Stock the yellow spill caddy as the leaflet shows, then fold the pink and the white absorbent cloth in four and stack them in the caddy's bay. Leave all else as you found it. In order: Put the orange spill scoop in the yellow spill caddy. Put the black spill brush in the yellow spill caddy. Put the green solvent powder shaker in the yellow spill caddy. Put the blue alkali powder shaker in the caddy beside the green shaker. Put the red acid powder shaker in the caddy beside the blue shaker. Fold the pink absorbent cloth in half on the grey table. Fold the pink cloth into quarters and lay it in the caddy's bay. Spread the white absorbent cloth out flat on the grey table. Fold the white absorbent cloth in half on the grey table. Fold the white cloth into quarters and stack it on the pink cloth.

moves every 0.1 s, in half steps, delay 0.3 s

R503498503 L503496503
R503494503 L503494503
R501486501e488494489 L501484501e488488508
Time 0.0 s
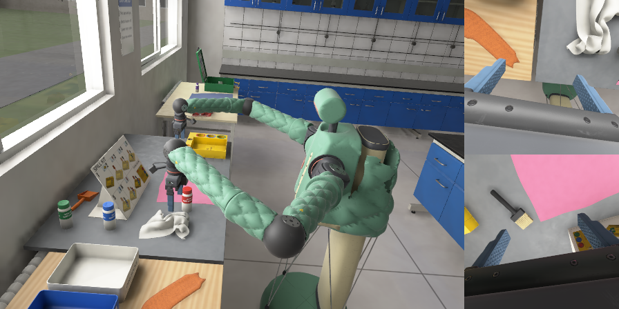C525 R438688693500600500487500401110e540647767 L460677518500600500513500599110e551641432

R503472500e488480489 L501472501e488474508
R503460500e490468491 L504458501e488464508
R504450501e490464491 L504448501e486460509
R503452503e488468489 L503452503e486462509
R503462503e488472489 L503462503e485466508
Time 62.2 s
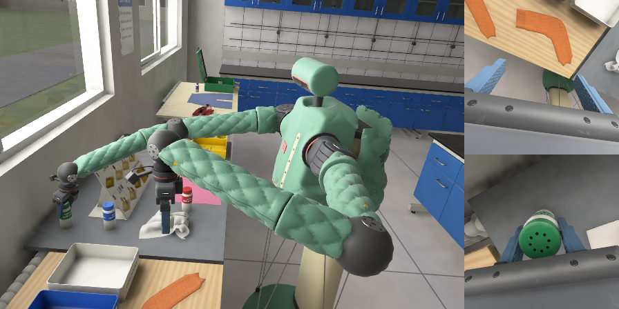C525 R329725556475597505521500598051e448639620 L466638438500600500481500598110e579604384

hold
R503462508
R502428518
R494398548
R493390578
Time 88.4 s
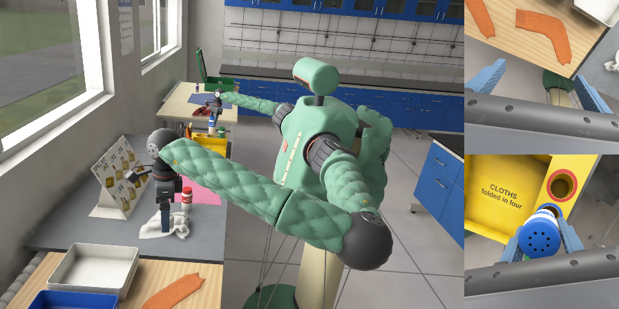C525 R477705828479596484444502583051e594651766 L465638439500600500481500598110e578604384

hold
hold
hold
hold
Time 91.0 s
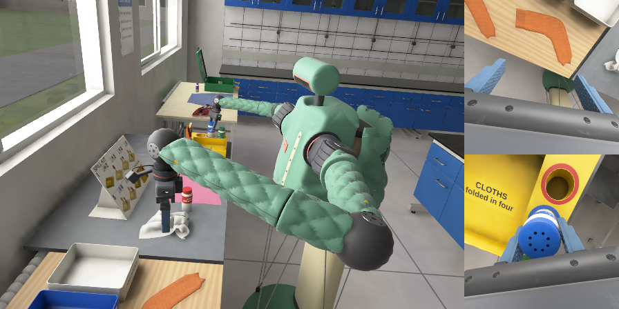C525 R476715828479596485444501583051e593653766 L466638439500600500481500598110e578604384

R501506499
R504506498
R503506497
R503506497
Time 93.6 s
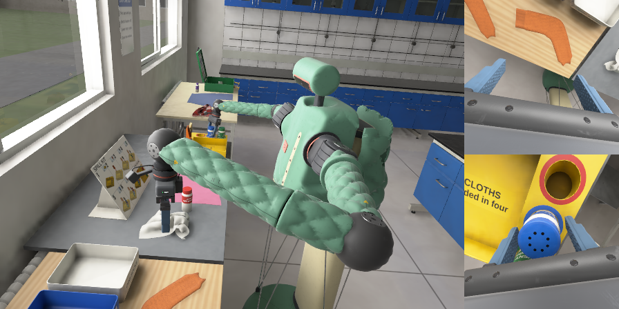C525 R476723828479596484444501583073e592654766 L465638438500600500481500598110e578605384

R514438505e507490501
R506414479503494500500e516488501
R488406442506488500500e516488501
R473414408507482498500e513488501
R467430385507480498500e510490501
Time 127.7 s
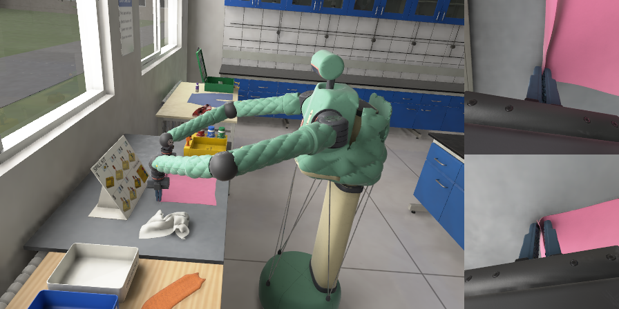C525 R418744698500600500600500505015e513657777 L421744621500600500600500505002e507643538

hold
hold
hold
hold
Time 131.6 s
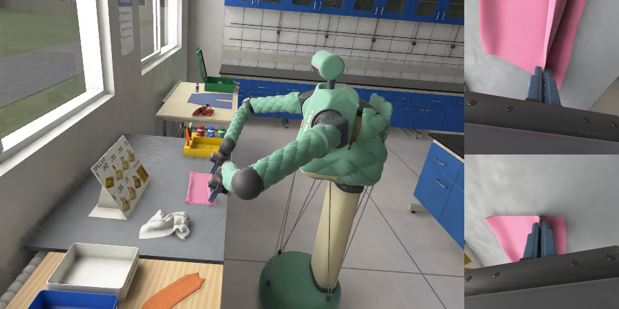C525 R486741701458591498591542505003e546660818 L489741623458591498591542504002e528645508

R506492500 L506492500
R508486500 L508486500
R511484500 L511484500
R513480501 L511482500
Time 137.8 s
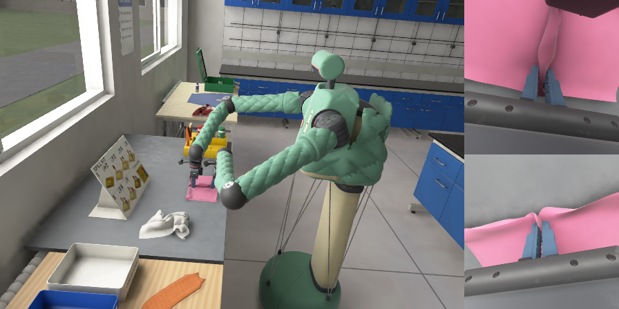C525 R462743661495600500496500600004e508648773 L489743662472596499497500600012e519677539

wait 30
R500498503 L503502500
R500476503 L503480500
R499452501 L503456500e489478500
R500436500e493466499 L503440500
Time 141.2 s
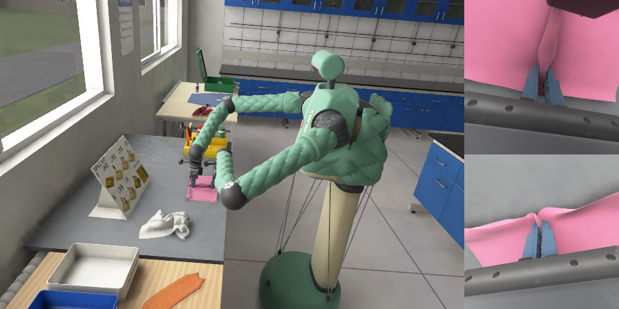C525 R462743661495600499497500600004e508648773 L489743662472596500497500600011e519677538

R503438500e494470500 L506438500
R503458500 L506460500
hold
hold
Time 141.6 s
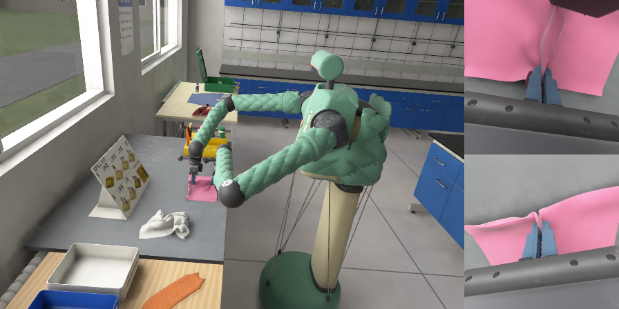C525 R462735661495600500497500600004e508642775 L489734662473596500497500600004e517672538

hold
R500468500 L501470501
R501438501 L501440501
R500412503500500503500 L503414500499500501500
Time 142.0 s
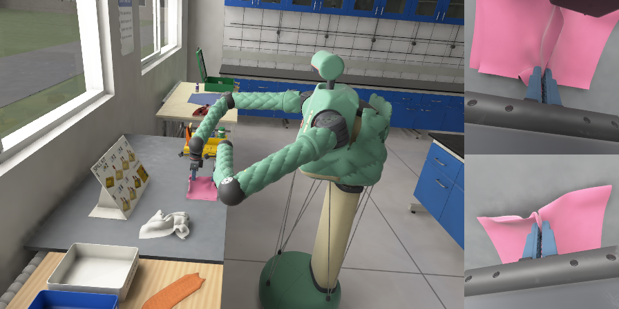C525 R462732661495600500497500600004e508641775 L489731662473596500497500600004e516671537

R503404506501502501500e497456506 L503406497497502500500e482454502
R503388508501512501500e499446507 L501394496499512499500e483442492
R502378515501522501500e503444514 L498386496500522500500e485436489
R501388534500528500500e511452526 L496396507500528500500e484442496
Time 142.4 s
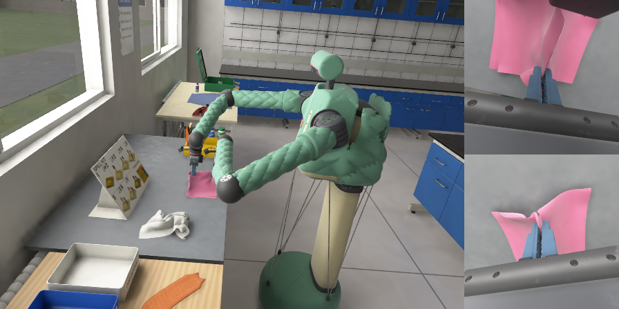C525 R462719661495600500497500600004e508634777 L489719662472596499497500600004e514665537

R501402552500536500500 L488406522500534500500
R502430572500546500500 L485430535500544500500
R502452581501552501500 L483448542500552500500
R501462591501556501500e538484559 L481458550500556503500
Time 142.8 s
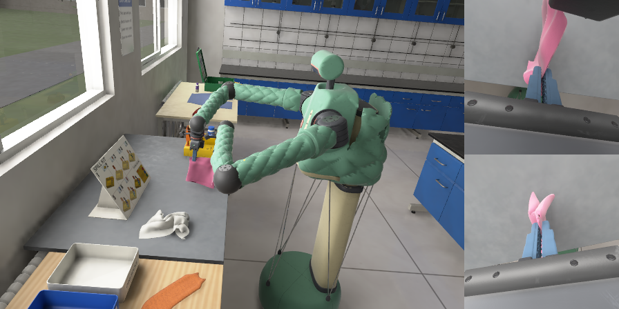C525 R462697666494600501513500599004e511622784 L488698662472596503513500599004e510652536

R503460598501558501500e544484562 L477460560501558501500e479474535
R505462607500556500500e550492567 L475462572501558501500
R505462616501558501500e555488570 L471462579501558501500
R505476622501556501500e558494567 L475478583500556503500
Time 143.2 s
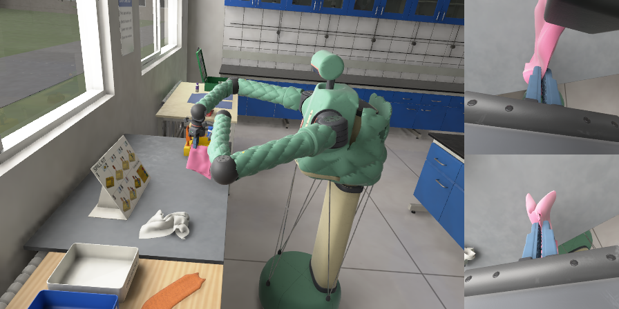C525 R462687686494600504553500585004e519618797 L483687673476596514552500585004e506646541

R503482624500556503500 L471484588500556503500
R503490624500552503500 L469490596502552504500
R505496627502550504500e566506561 L466496608502548504500
R507498626502546504500e566504555 L467496610502546504500
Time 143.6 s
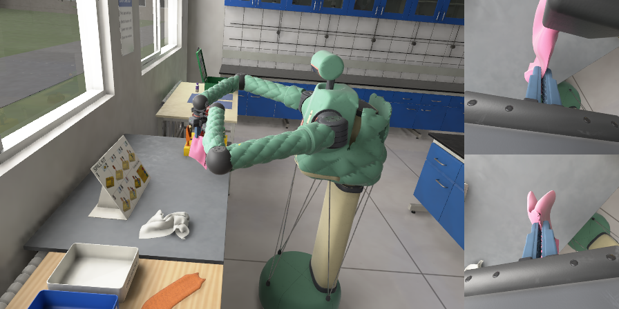C525 R462681708495600506579501561004e533615814 L478682688481596522579501561004e501641553

R504496626500546503500e566506552 L465496612500548506500e478498610
R504496623500548503500e563512547 L468498609500548506500e482498614
R504496623502548504500e561508543 L468496612500546506500e488502617
R501500623500536506500e563510538 L472502613500534506500e493506623
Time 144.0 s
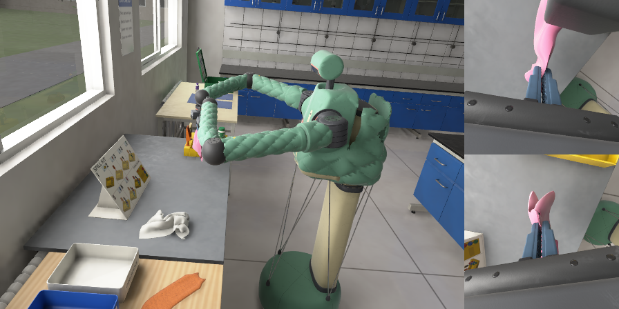C525 R462681738495600507596503526004e549616828 L469681714489595528597503526004e495641574

R494500625502522507500e561510534 L475500616502522507500e497500628
R491500628502510510500e558512531 L480502620502510510500e502494634
R488502625502502510500e554512527 L484504624502504513500
R487504624502500510500e549512523 L487504624502500513500
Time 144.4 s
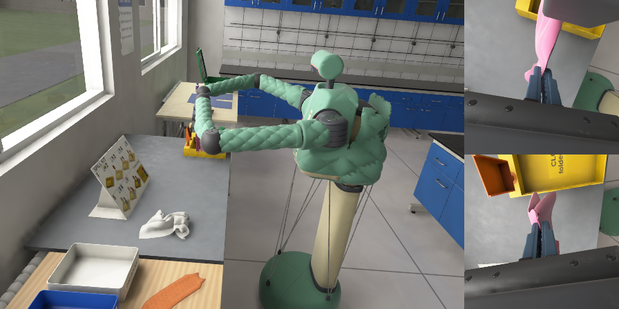C525 R462681761494599508600506501004e565617838 L463681735494595530600506502004e493639597

R487504621502500510500e545510519 L488502619500498511500
R489504604502500510500e537508515 L489504601500498511500
R492498577500500508500 L492502574
R496496543 L495498538500498506500
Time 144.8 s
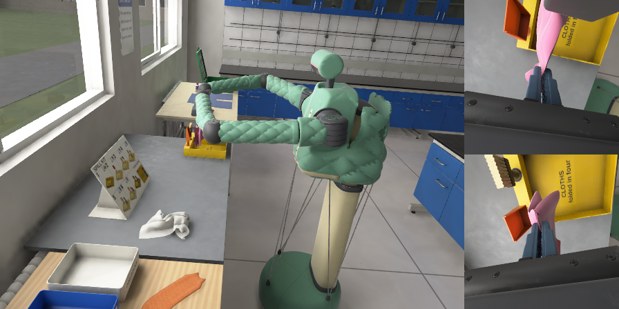C525 R459683787488599509599512499004e578619844 L459683761488594531599513498004e495636623

hold
L500496494
R501496496501500501500
hold
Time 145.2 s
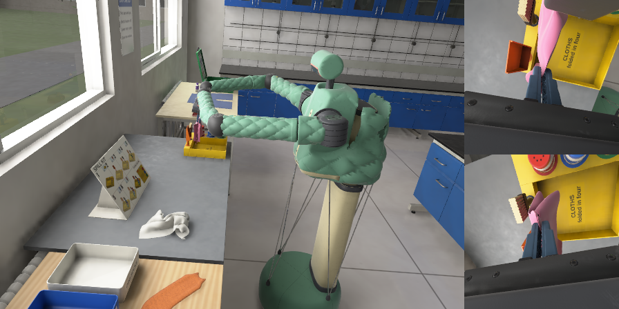C525 R457684801483598509599517499004e583619846 L457684775484594530598517498004e498635634

R504498501
hold
hold
hold
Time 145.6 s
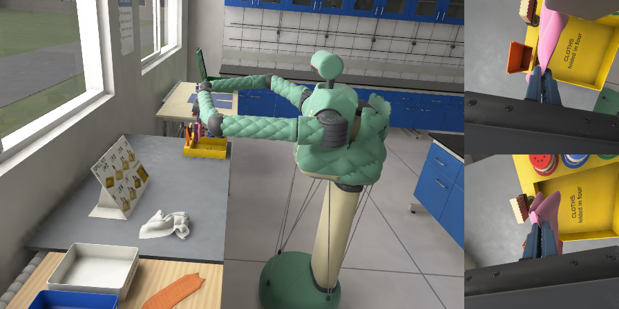C525 R457683801483598509599517499004e583619846 L457684775484594531598518499004e498636634

hold
hold
hold
hold
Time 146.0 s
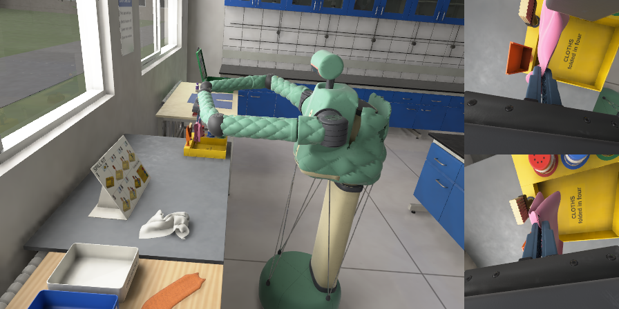C525 R457684801483598509598517499004e583619846 L457684775484594531598518499004e498636634

hold
R499522499502500507500 L498522496502500507500
R497548497502500515500 L494548495502500515500
R497566497502500521500 L495566493501502520500
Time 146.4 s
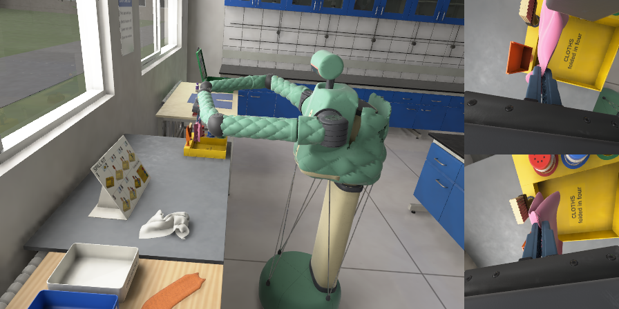C525 R457684801483598509598517499004e583619846 L457684775484594531598518499004e498636634

R499564499501502523500 L498564496501502523500
R506566500501502523500 L504566496501500523500e507528510
R513564498500500524500 L513564495501500523500
R524558498501500525500 L524556495501500523500
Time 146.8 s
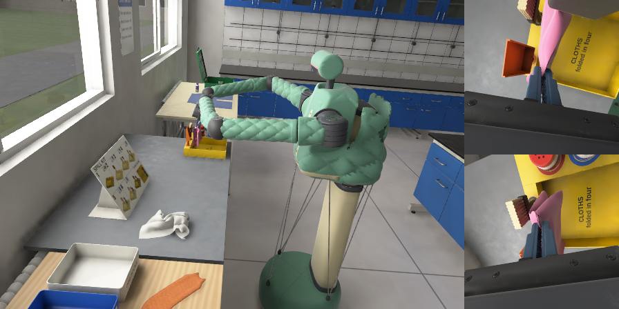C525 R456696801471595510596529499004e587623847 L456696774473591532596530498004e498641632

R535554497501500523500 L535554494501500523500
R544546497501500520500 L542548495499500521500
R548544498501500520500 L548544495499500518500
R551542498501500517500 L552540496499500516500
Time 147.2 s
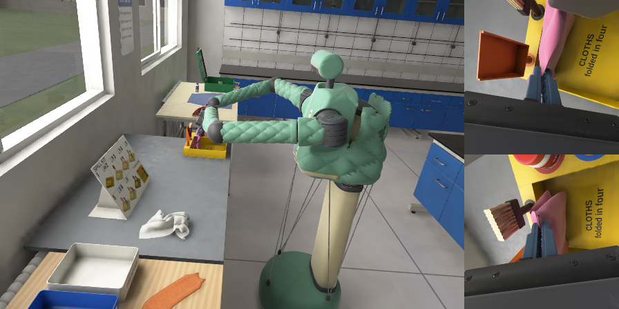C525 R461710801455589510589546498004e595627850 L461710774457584533589546498004e498645631

R554542498501500514500 L554542495501500514500e509524519
R555542496500500511500 L554542495500500511500
R554542498500500511500 L554540495499498510500
R555542496502500510500 L556542495500498508500
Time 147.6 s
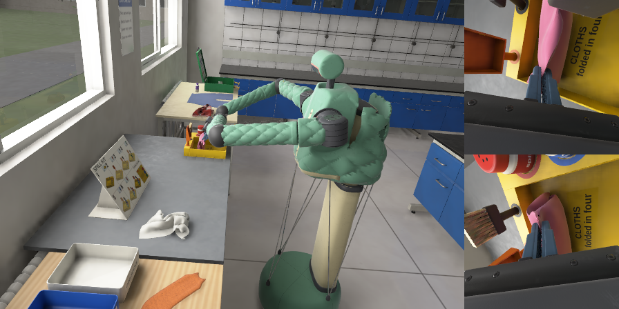C525 R470718801446584510584554499004e605628852 L470718774449579532584555498004e499650631

R557542498500500508500 L555540496500500508500
R554540498500500506500 L551538495499500507500
R548536498500500506500 L549534496499500504500
R531520499 L531520496
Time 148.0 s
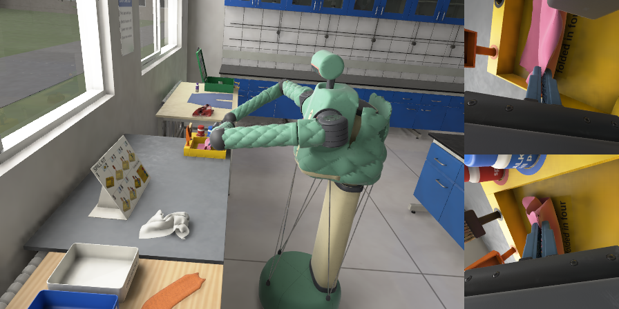C525 R482728801440579510580560499004e613629853 L482728774443575532580561499004e501655633

hold
hold
hold
hold
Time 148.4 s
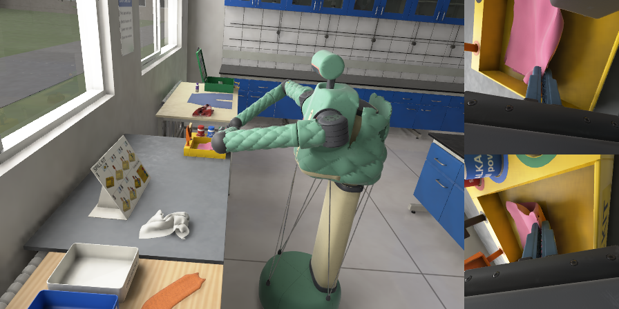C525 R488732801439578510579562499004e616629853 L487732774442575532579561499004e502659634

hold
R508490500500500500526 L510490498500500500526e503496511
R514484499 L515484498e502494513
R518480498 L520480496e502494513
R520480496 L521476498
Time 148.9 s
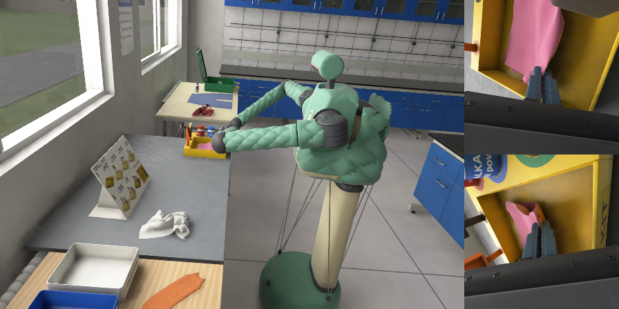C525 R488732801439578510579562499005e617629853 L487732774442575532579561499004e502659634

R520472496 L527456497
R521464498 L534438490
R521458498 L521432454498498496500
R521456495 L503438414498496490500e474468430
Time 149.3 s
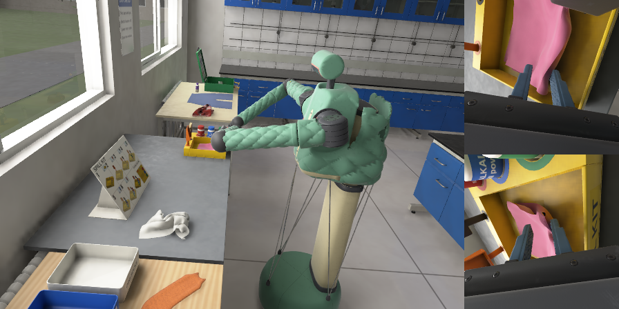C525 R491729801439578510579562499030e621627854 L491728774442575532579561499030e502656634

R513462471500500497500 L481454385497496489500e472472401
R504466452500500494500 L469470374497496489500e475476391
R496468439500500494500 L460482369498494487500e482486383
R493468437500500494500 L459484370498494487500e488484380
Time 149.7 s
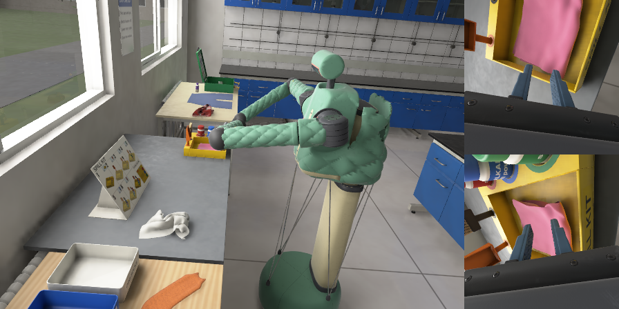C525 R495720799439579510579561499030e626625854 L493715759445578530582557499030e497649620

R483474412498500490500 L461488371495496487500e495488384
R475478385498500487500e382520487 L459490370495496487500e501486384
R465482367498500487500e357520478 L458492372497496489500e506486384
R462482364500500489500e350520468 L456492370497494489500e511484385
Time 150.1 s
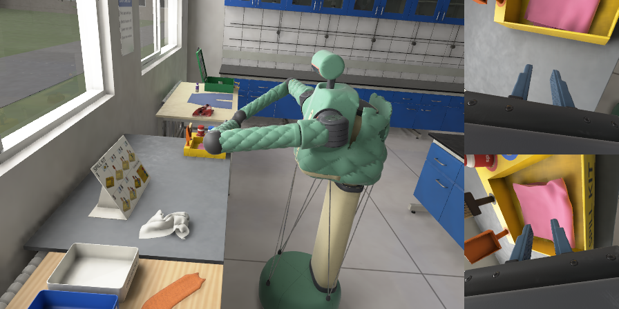C525 R493715785443582509582557498030e617627854 L485712732451583527586550501030e494645594

R460486366500500489500e348522458 L456494370497494489500e516486387
R460488366498498487500e349520448 L458494372497496489500e521484392
R460492369498498487500e350518438 L458494374497496489500e525482396
R459492367498500490500e351518429 L458496372497496489500e530484400
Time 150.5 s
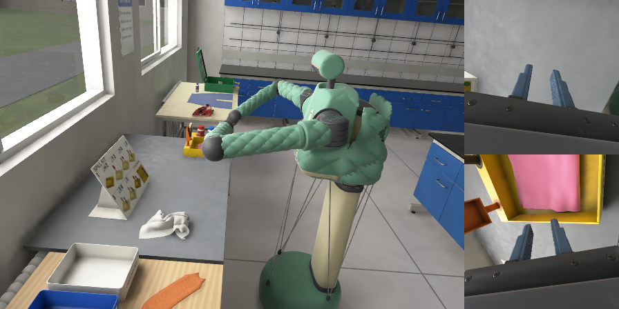C525 R487712761450586509586551498030e589631848 L477711709457587524590544503030e496642568

R457494366498500490500e354518420 L458496372497494489500e534488404
R457494363498500487500e359518411 L455498369495494490500e536486408
R457496366498500487500e367516405 L454498373495496490500e539486413
R456496365498498490500e374516398 L455498372497496489500e540486420
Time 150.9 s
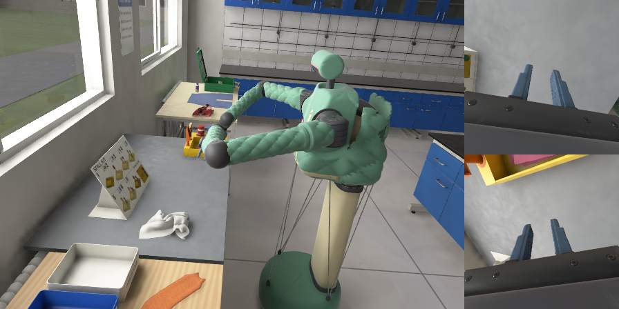C525 R477711730458590507590542498030e559634834 L467711680464591520593536505030e503638545

R456496367498498490500e384516393 L456498373497496489500e542488425
R456496367498500490500e392516387 L456498373495494490500e541490429
R456498370498500490500e400516384 L455498375495494490500e540492439
R455498372498500490500e409516381 L455498375495494490500e537492447
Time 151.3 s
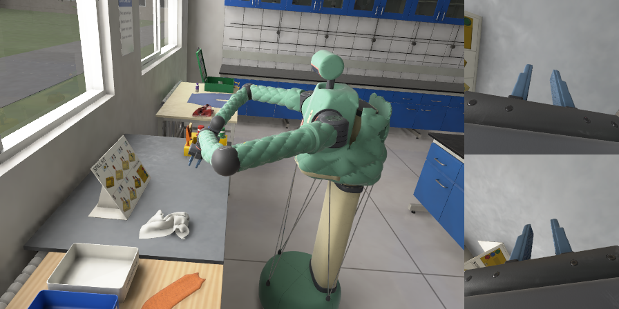C525 R467711703466594506594535498030e534636814 L457711654470594517595529507030e512634527

R455498372497498489500e415518376 L455500375495496490500e538494453
R456498370497498489500e425518374 L455500377495496490500e532498459
R455500369498500490500e429518367 L454498376495494490500e530498468
R456500373498500490500e439518365 L455498377495494490500e524498471
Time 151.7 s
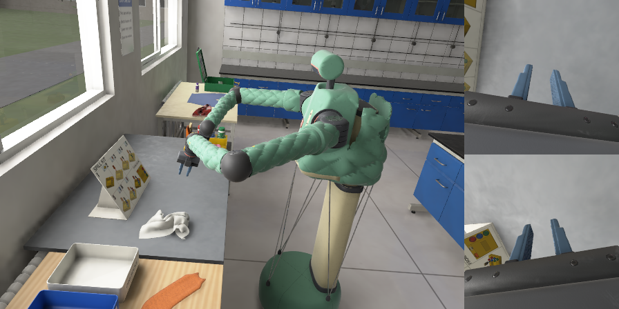C525 R459711679472596505596528498030e516639790 L449711631476596514597523510030e522631513

R455500375498500490500e447520365 L457500379495494490500e522500476
R455500372497498489500e454520358 L455498377494494489500e515502481
R455500372497498489500e463520354 L455498377494496489500e509504487
R456500376498500490500e470518353 L455500380495496490500e507504495
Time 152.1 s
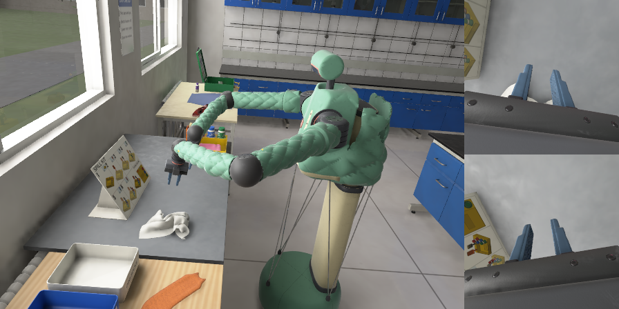C525 R448712648482598504598519498030e503641764 L438712601483598510598515513030e530629504

R455500375497500492500e476518342 L455500377493494490500e501506496
R455500372495500490500e486518338 L455498377493494490500e494506503
R454500376497500489500e494518332 L457498379493494490500e489508515
R457500379498498490500e504514324 L457498382493494490500e485508519
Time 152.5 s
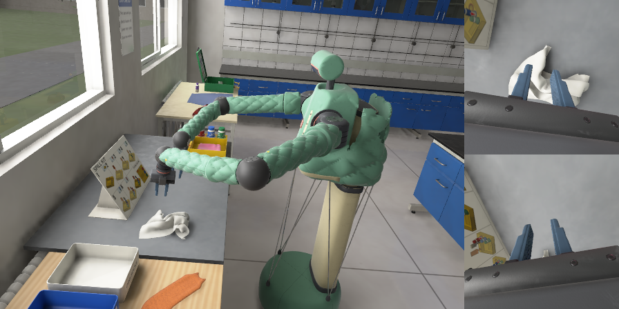C525 R438712621490599503599510498030e497643735 L428713575491599506598508516030e534628499

R464498394497498492500e513512335 L464496397494494492500e479510516
R474496422497500494500e517510363 L473494423495496493500e478510521
R486494460e513506409 L486494460
L497494489
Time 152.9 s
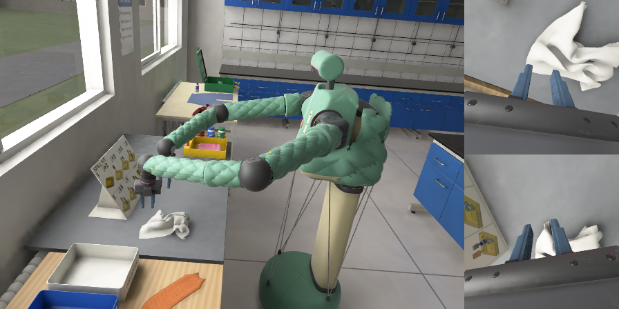C525 R430713598498600501600502499030e497644704 L420714553497600502598502520030e534628499

R500494508499500501500
hold
hold
hold
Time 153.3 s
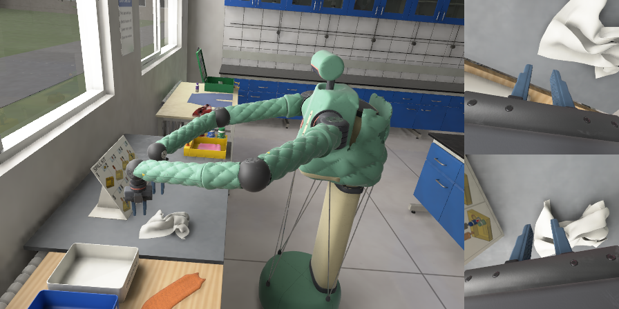C525 R427713590500600500600500499030e498644696 L417713545500600501598500521030e534628500

R506528500500500500530 L503528500500500500520
R507560501 L503558503
R511584502 L503584506
R511588502 L500586506e470546535
